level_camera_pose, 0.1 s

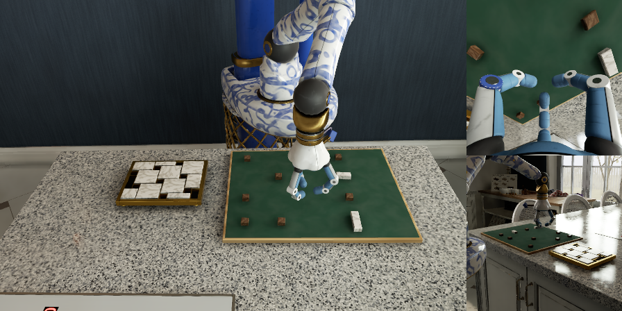R 142 640 766, 1 100 0, 29 -1 -96, 27, tips 0 -22 132, 19 11 132, -19 11 133. Base. Camera 694, -3 56 82, 100 5 0
R536660442501600500529499404027t500500500i500500500m500500500 B500500500

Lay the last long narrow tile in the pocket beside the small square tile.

R548660436501600499514499401027t500501499
